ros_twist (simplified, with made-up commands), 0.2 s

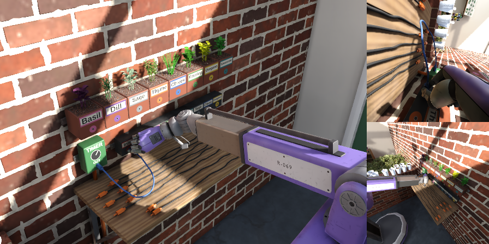R 834 23 90, 84 14 -52, -17 99 1, 0, tips 23 50 117, 15 71 123, 7 33 70, -8 29 64, -18 31 57. Base. Camera -41 696 878, 58 -62 -53, -73 -68 0

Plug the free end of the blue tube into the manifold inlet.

twist: {linear: {x: 0.002, y: 0.000, z: 0.001}, angular: {x: 0.02, y: 0.04, z: 0.02}}
gripper: {position: 0.000}
thumb: {thumb_x: 0.000, thumb_y: 0.000, thumb_z: 0.000}
index: {index_x: 0.000, index_y: 0.000, index_z: 0.000}
middle: {middle_x: 0.000, middle_y: 0.000, middle_z: 0.000}
ring: {ring_x: 0.000, ring_y: 0.000, ring_z: 0.000}
little: {little_x: 0.000, little_y: 0.000, little_z: 0.000}
cmd_vel: {linear: {x: 0.000, y: 0.000}, angular: {z: 0.00}}
